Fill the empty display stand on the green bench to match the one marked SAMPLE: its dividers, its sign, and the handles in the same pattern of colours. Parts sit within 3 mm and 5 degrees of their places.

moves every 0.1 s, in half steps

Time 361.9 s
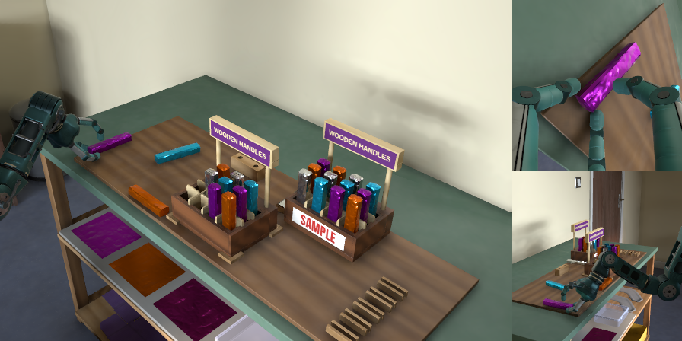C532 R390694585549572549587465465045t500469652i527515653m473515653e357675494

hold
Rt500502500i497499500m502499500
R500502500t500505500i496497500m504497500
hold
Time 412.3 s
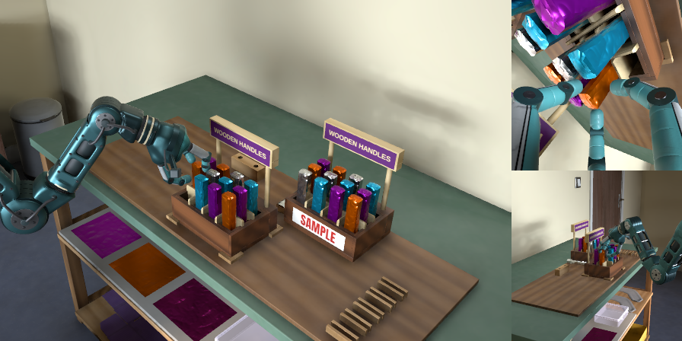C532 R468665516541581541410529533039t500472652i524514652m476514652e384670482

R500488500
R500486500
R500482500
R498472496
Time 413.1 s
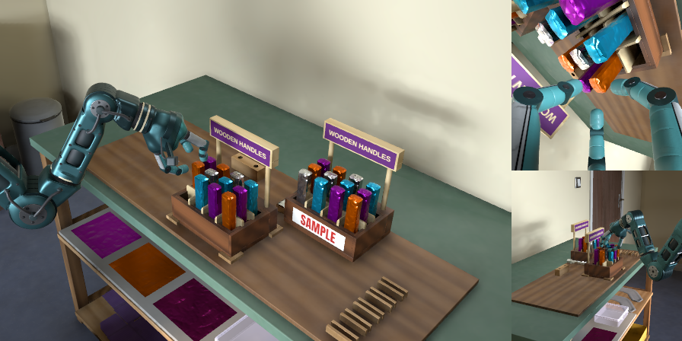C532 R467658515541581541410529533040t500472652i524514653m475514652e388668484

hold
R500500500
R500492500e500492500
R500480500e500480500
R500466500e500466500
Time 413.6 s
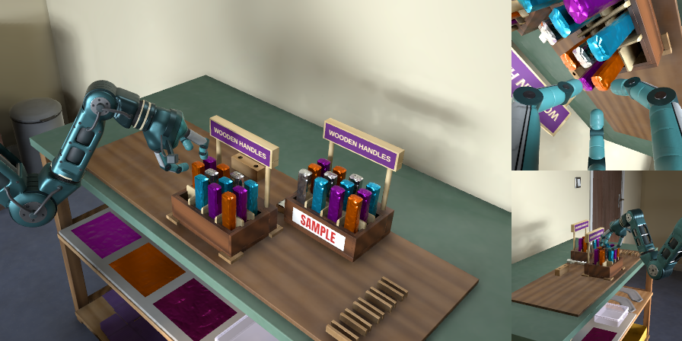C532 R467657515541581541410529533040t500472652i524514653m475514652e388666484

R500456500e502458502
R500446500e508452503
R500452500e504456502
R500458500e500458500
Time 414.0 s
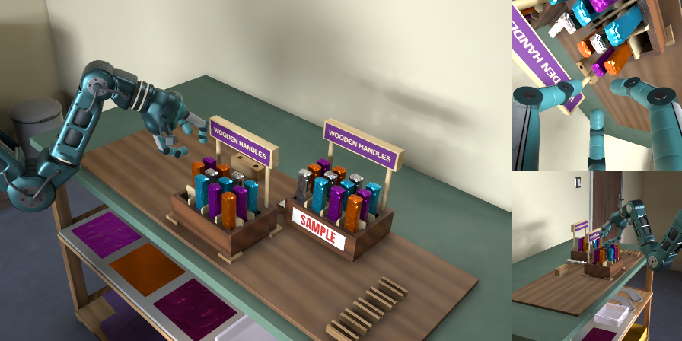C532 R467645515541581541410529533040t500472652i524514653m475514652e389656484

R500458500e500458500
R500458500e500458500
R500460500e498460500
R500460500e500460500
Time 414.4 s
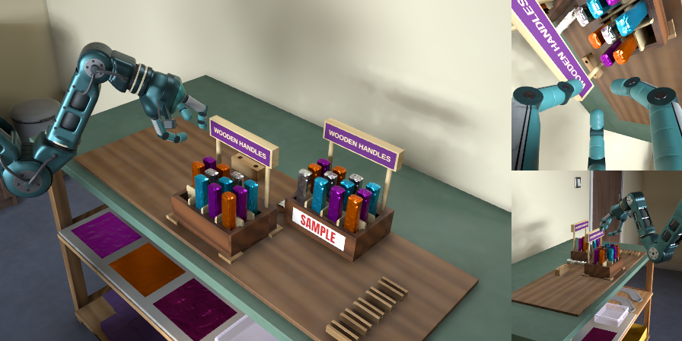C532 R467636515541581541410529533040t500472652i524514653m475514652e389647484

R500460500e500460500
R500460500e500460500
R500462500e498460500
R498466500e494462499
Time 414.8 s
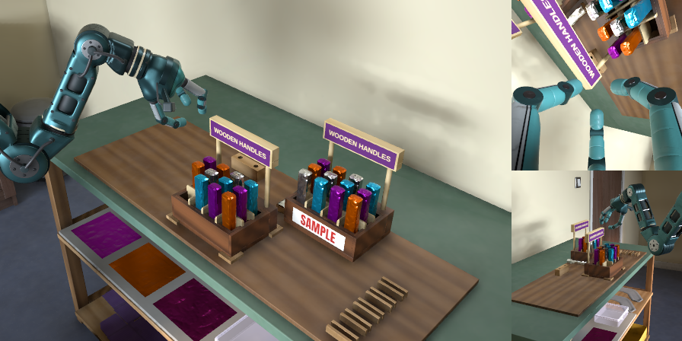C532 R467629515541581541410529533040t500472652i524514653m475514652e389638484

R498476500e490468497
R500490500
hold
hold
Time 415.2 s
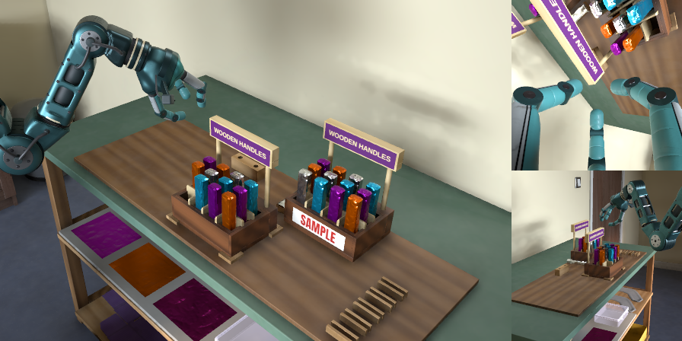C532 R467625515541581541410529532040t500472652i524514653m475514652e388634483

hold
hold
hold
B502500495
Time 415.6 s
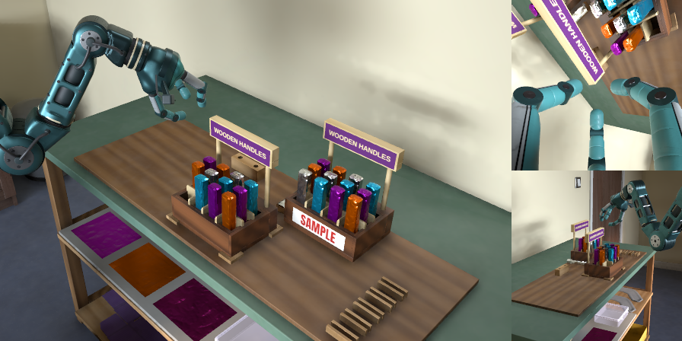C532 R467625515541581541410529533040t500472652i524514653m475514652e388634483

B505500487
B508500476
R504500498 B511500467
B515499458
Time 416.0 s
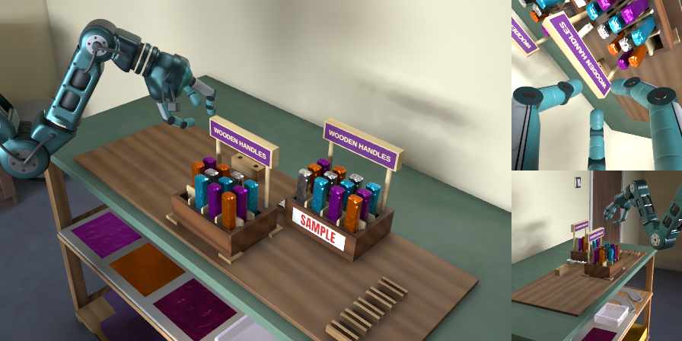C532 R475624505545581538413529540040t500472652i524514653m475515652e392634480

R502500498 B518499450
B520499443
R502502498 B522499437
B525498431
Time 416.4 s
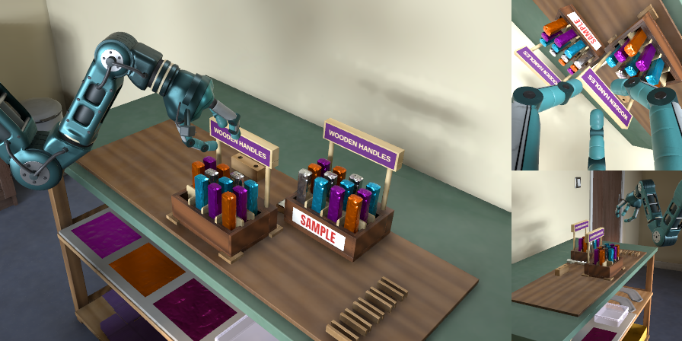C532 R488624479551581529421529554040t500472652i524514653m475515652e402634471

B527498426
R502500498 B527498423
B528498421
B529498419
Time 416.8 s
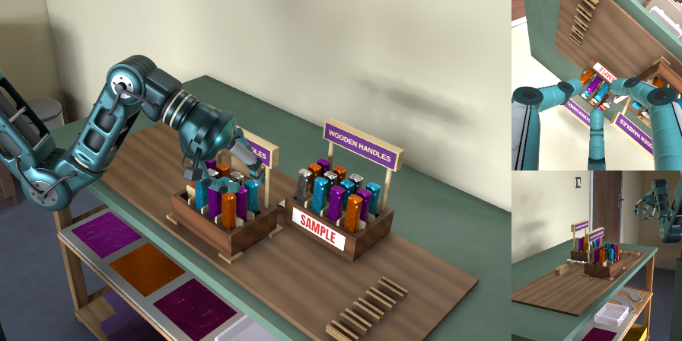C532 R500625443556581517436529571040t500472652i524514653m475515652e414634455

B529498420
B528498421
B527498423
B526498426
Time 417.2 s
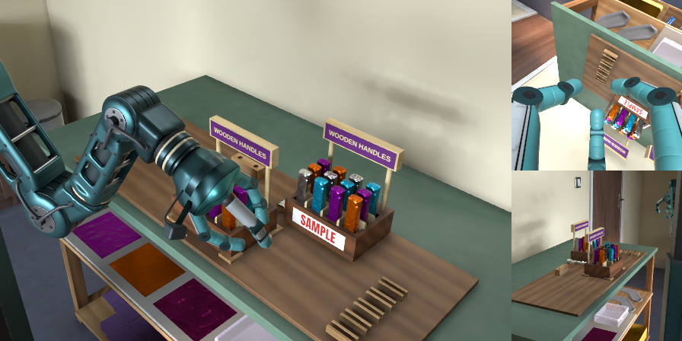C532 R502625405558581503455529584040t500472652i524514653m475515652e421634437

B525498431
B523498437
B520498444
B517499451
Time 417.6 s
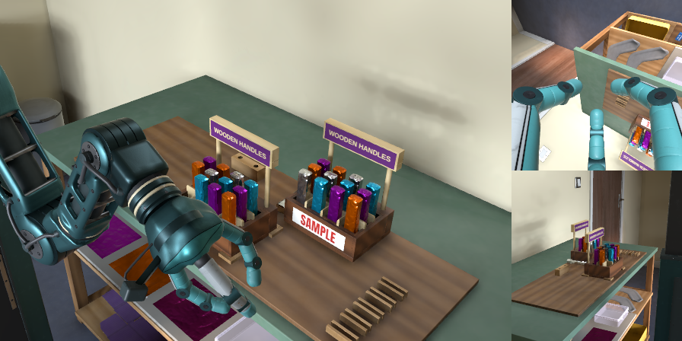C532 R497625375558581492472529591040t500472652i524514653m475514652e424634421

B514499460
B511499468
R500498504 B508499476
B505499486
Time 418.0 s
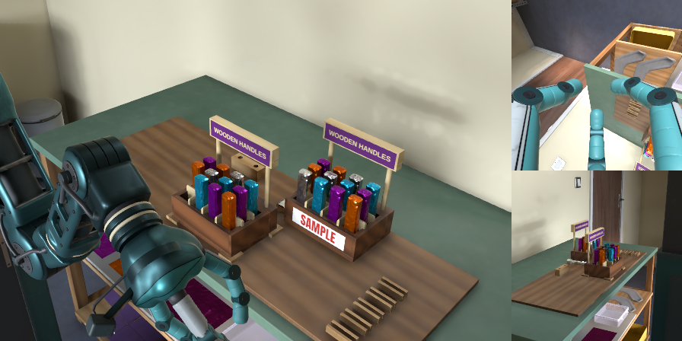C532 R493625363557581487479529593040t500472652i524514653m475514652e424634413

B503499497
B507499510
B517500526
R504502500 B527500544
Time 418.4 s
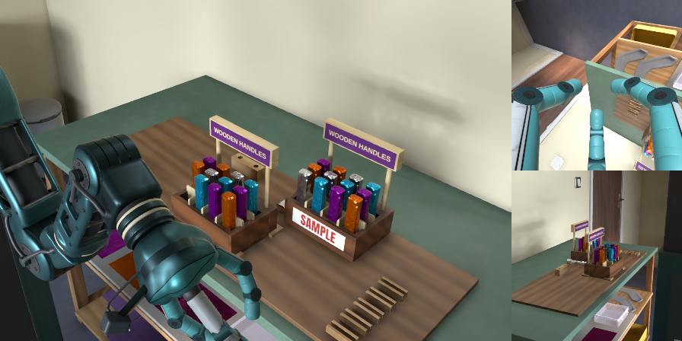C532 R499624365558581489476530592040t500472652i524514653m475514652e428634412

R510506497 B535501559
R512506499 B541502570
B545503575
B545503575
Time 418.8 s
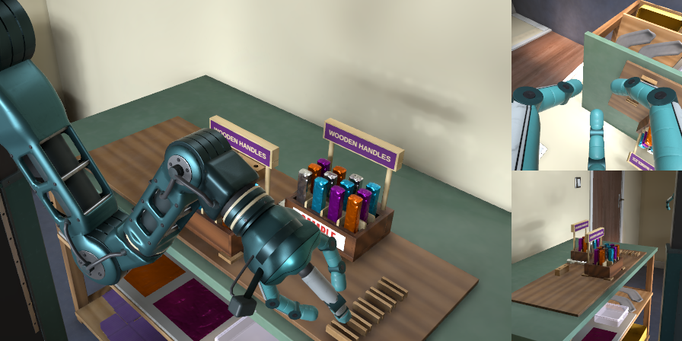C532 R530625379558581501459529586040t500472652i524514653m475514652e448634412

B541503569
B536502561
R496498500 B529502548
B519501533
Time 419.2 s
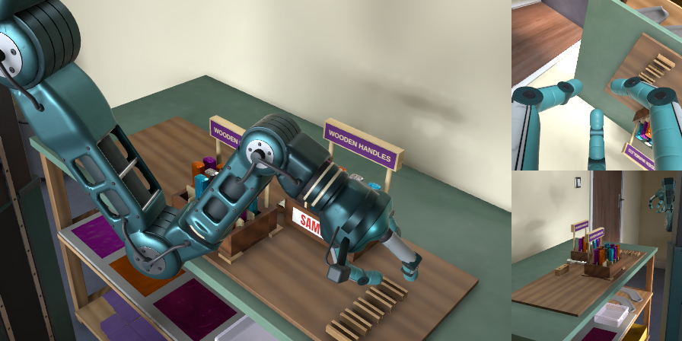C532 R551625395557581510445529578040t500472652i524514653m475514652e467634415

B508501515
R492496499 B502501506
B500501509
B500501519
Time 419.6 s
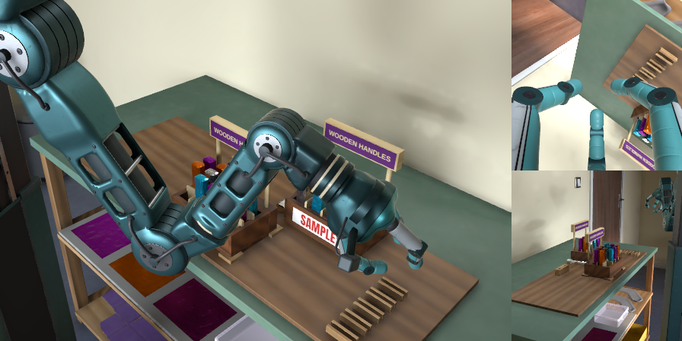C532 R552624400557581512442529576040t500472652i524514653m475514652e469634416

B500501529
B500501538
B500501545
R498498504 B500501553
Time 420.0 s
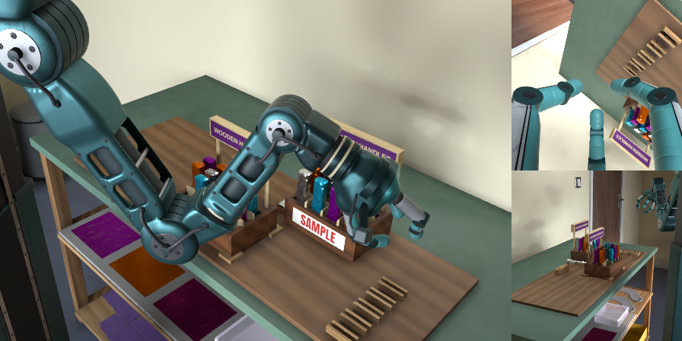C532 R556625418555581519434529569040t500472652i524514653m475514652e471634423

B500501560
B500501566
B500501570
B500501574
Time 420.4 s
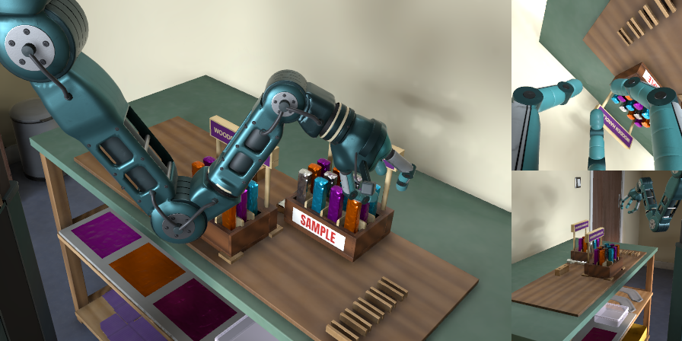C532 R556624448550581530421529554040t500472652i524514653m475514652e472634435

B500501578
R498500502 B500501581
B500501582
B499501582
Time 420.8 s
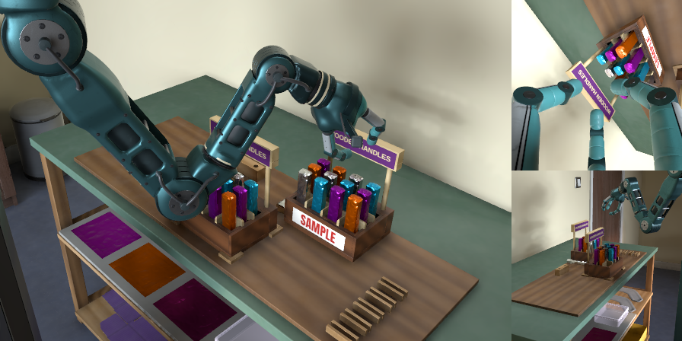C532 R548624483542581541410529533040t500472652i524514653m475514652e470634450

B499501581
B500501580
B500501577
B500501573
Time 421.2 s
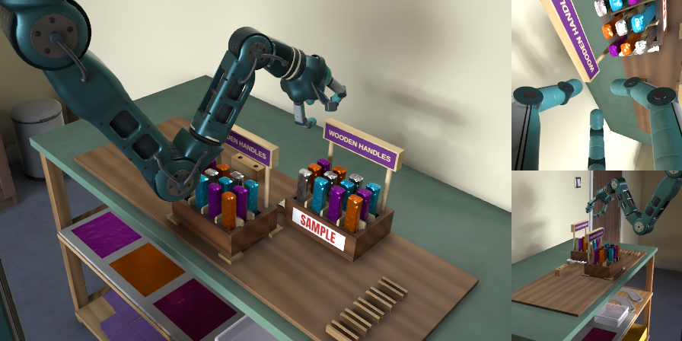C532 R533625515531581550405529511040t500472652i524514653m475515652e464634464

B499501569
B499501563
B499501557
R502498498 B500501550
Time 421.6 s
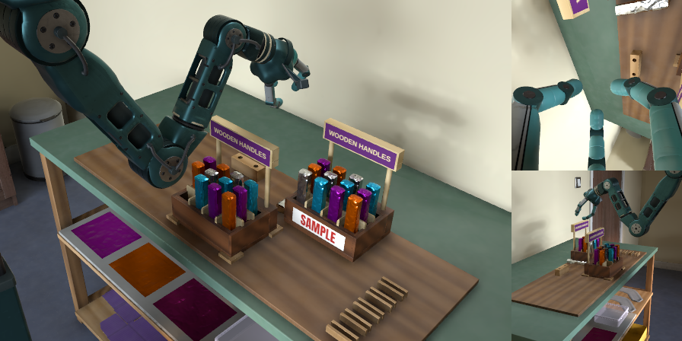C532 R515624536521581554405529493040t500472652i524514653m475515652e457634474

B500501542
B500501534
B499501526
R500500498 B499501517
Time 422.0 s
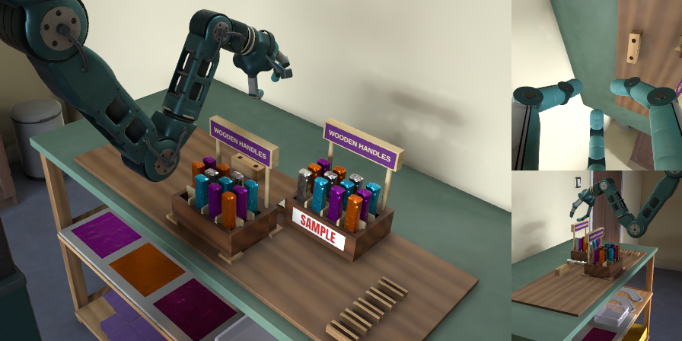C532 R506624545516581556406529485040t500472652i524514653m475515652e453634479

R502500496 B499501509
hold
hold
hold
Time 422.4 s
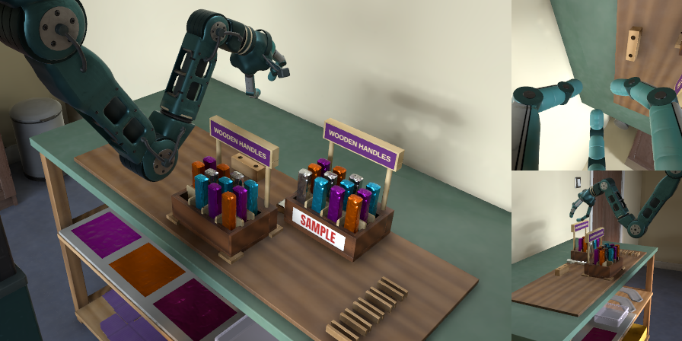C532 R505624546515581556406529483040t500472652i524514653m475514652e452634479

hold
hold
R506504503505508511500t500497500i503502500m498501500 B500500500
R515508506513518525500
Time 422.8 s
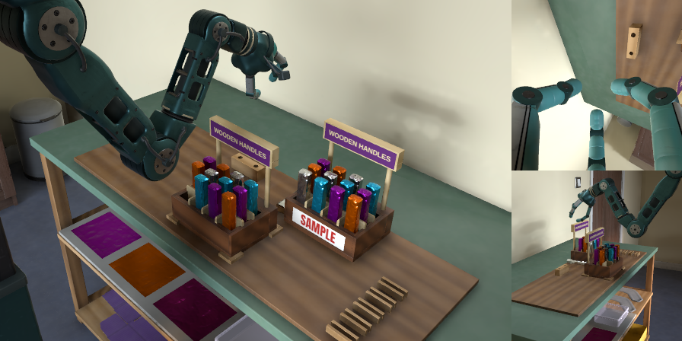C532 R505625546513580558404524488043t500470652i526515653m474515652e452634479

R521512510518526534500t500498500i502501500
R525516511521530540500
R530520513525538547500
R532524513528544551500
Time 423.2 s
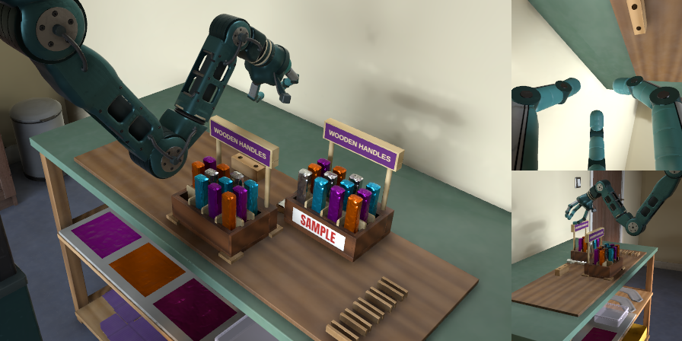C532 R510628549505573568401497510045t500469652i527515653m473516652e456632479

R532524515526548551500
R532524515526550551500
R532524513524552550500
R532526513523552548500
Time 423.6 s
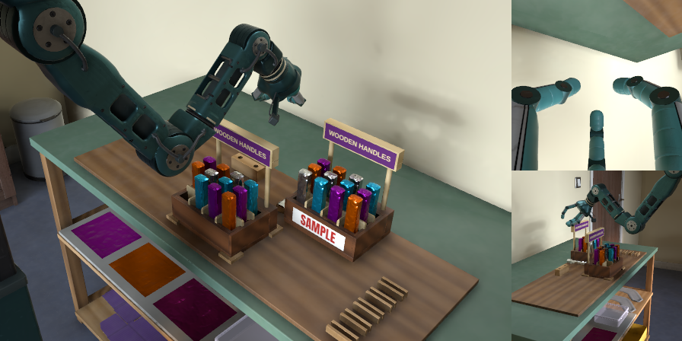C532 R518634553508559580424452543045t500469652i527515653m473516652e460631479

R529528511521554548500
R529530509519556548500
R527530507515558547500
R525530505513560545500
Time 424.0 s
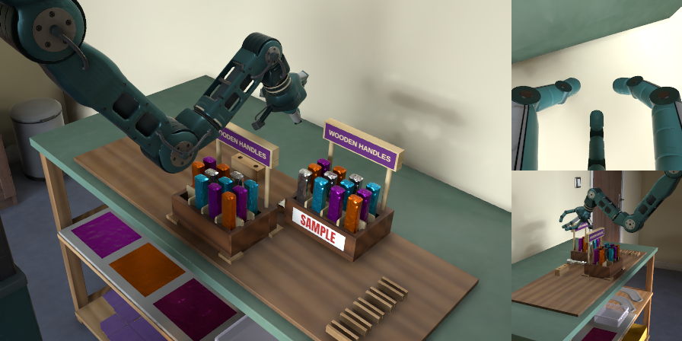C532 R524640554523553582468425558045t500469652i527515653m473516652e462629480

R523530504511562543500
R520534500509564541500
R518536496506564540500
R515534494506564538500
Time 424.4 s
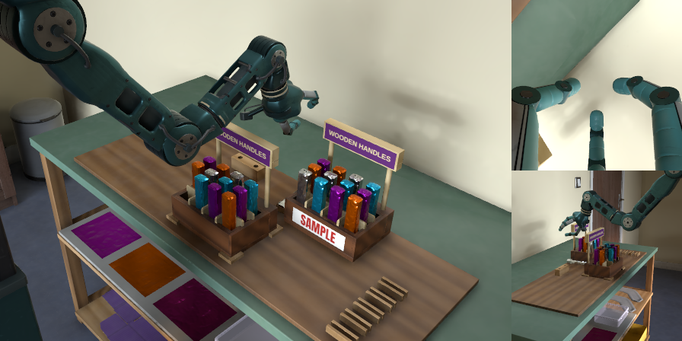C532 R529647554541557571514419557045t500469652i527515653m473516652e463627483

R511536491502566536500
R508538485500568536500
R506538479498568532500
R501542474495570531500
